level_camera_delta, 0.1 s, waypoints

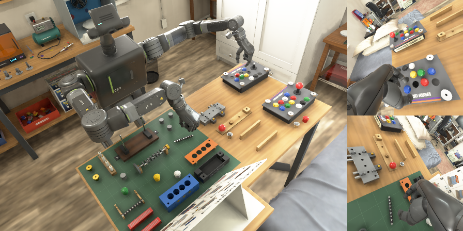R -20 838 766, -23 97 8, 91 24 -34, 19, tips 14 23 124, 15 71 126, 6 43 74, -10 41 66, -22 39 60. L 305 833 1223, -18 98 3, -79 -16 59, 20, tips 14 -23 125, 15 -71 126, 7 -44 74, -9 -40 66, -22 -39 59. Base. Camera 1735, -7 70 71, 99 10 0

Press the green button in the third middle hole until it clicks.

R501500500500500499499t500501500i500500501m500500500r500500500l500501499 L497491460489475498499t500500500i500500500m500500500r500500500l500500500 B500499500
